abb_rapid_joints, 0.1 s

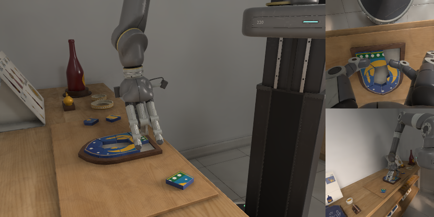R joints 61 58 20 113 -55 26 -67, 380 -297 59, -6 6 -100, 53 85 2, 47, tips 0 -37 158, 30 122 159, 0 34 160, -30 119 162. Torso joints 902. Camera 904 282 387, -70 -64 -31, -68 74 -1
MoveAbsJ [60.8,58.5,19.6,112.6,-55.2,26.2,-67.1], vmax, fine, tool0;
g_MoveTo 47.0;
Set_thumb [0.0,-36.6,158.4];
Set_index [30.3,122.1,159.4];
Set_middle [0.0,33.7,160.3];
Set_ring [-30.3,118.8,162.2];
Set_torso [902.0];

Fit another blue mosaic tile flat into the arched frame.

MoveAbsJ [56.7,56.3,17.1,115.6,-49.7,21.5,-51.7], vmax, fine, tool0;
g_MoveTo 47.6;
Set_thumb [0.0,-37.0,158.6];
Set_index [30.3,124.4,157.9];
Set_middle [0.0,33.1,160.2];
Set_ring [-30.3,123.5,158.1];
